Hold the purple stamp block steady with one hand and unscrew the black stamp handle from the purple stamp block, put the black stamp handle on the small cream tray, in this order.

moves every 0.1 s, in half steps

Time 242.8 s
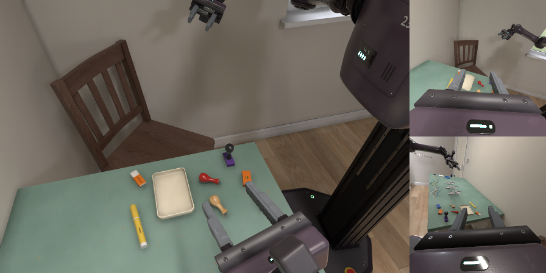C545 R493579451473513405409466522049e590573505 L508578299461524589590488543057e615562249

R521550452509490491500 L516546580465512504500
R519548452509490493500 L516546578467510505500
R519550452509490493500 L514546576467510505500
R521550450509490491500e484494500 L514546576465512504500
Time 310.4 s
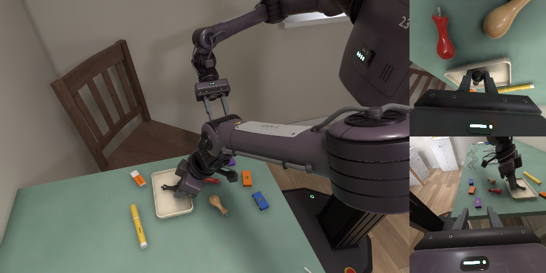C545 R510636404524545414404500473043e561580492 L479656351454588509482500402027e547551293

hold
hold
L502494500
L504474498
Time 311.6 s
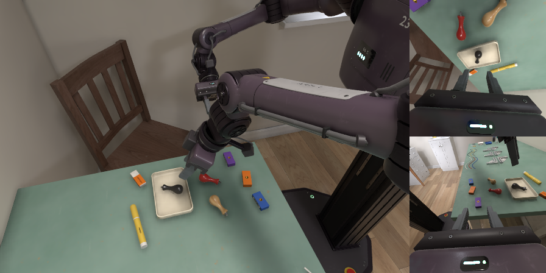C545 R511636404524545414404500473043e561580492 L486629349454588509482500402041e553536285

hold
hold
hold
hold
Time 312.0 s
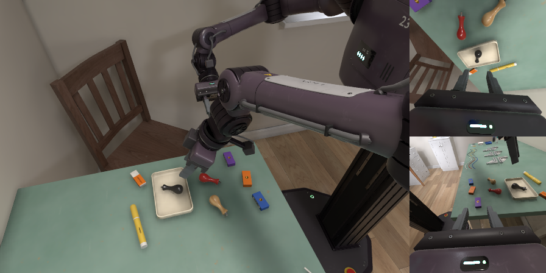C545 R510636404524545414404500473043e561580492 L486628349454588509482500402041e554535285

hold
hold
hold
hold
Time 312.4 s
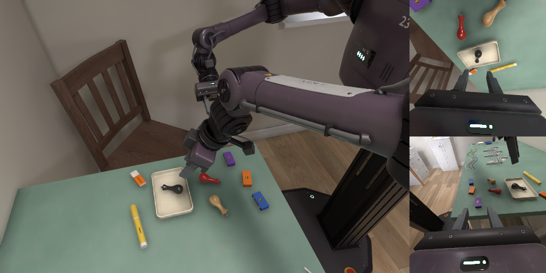C545 R510636404524545414404500473043e561580492 L486628349454588509482500402041e553535285

done
